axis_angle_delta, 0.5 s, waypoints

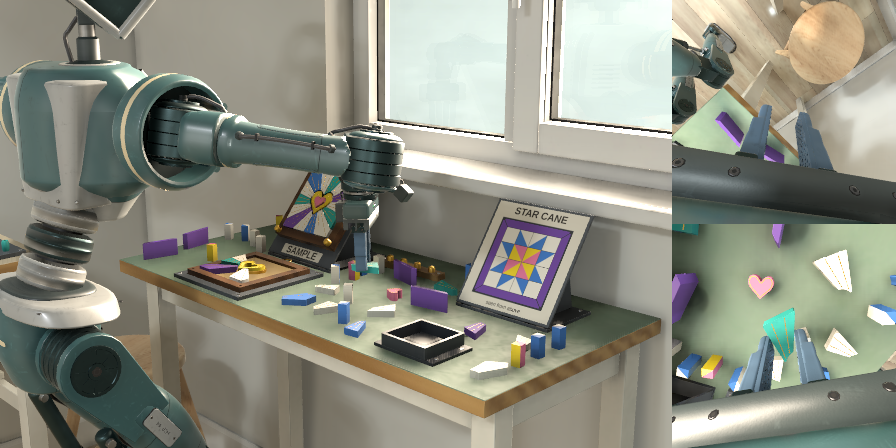R 405 -269 73, 1 -3 -100, -81 -59 1, 24. L 290 398 155, 0 -1 -100, 80 60 -1, 28. Base. Camera -763 -1481 572, 65 72 -25, 74 -68 -2

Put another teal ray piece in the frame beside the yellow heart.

right position: -1.8 20.2 0.0; rotation: -0.02 -0.04 1.00 32.1; gripper: 2.0
left position: 0.0 0.0 0.0; rotation: -0.98 -0.04 0.18 0.1
base: 0.0 0.0 0.0
